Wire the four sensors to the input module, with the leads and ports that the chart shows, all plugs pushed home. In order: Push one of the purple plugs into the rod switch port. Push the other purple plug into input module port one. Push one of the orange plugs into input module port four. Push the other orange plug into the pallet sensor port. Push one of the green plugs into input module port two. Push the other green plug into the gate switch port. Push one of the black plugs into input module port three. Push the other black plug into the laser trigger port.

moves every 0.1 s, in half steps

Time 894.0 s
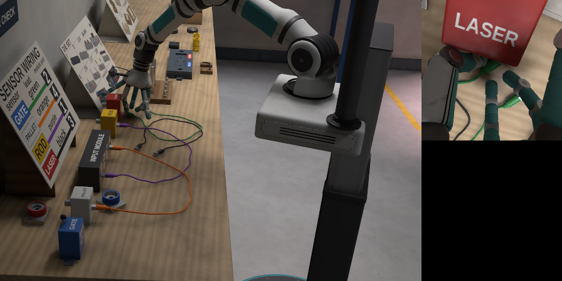C527 R443719725479597489556521580030t500477647i611464631m514519647r486518647l387463629e518595681

R501524502
R502514499500500500500t500502500m499498500r501499500
Rt500505500m497496500r503496500
R501502497t500505500m497496500
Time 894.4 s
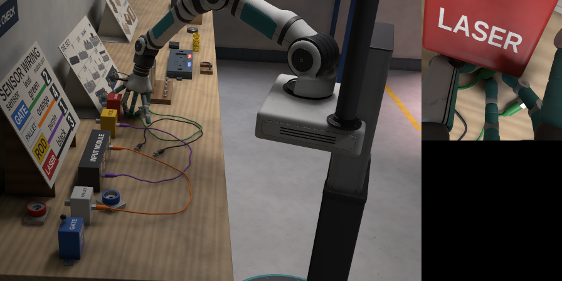C527 R443723725479597489556521580027t500479647i611464631m513518647r487517646l387463629e517597681

R502504499t500505500m497495500r503497500
Rt500505500m497495500r503497500
Rt500505500m497495500r503497501
Rt500505500m496496500r502497501
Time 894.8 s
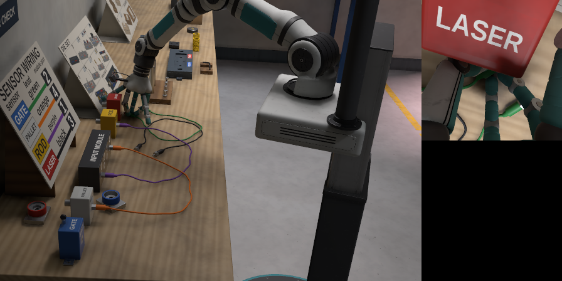C527 R443723725479597489556521580015t500484647i611464630m510512647r491512646l387463629e517598682

R501502497t500502499m498499499r500500499
Rt500507496i500500499m496496496r502497497l501500501
Rt500508495i499500501m496494496r504495497l502501502
Rt500508496l503501502
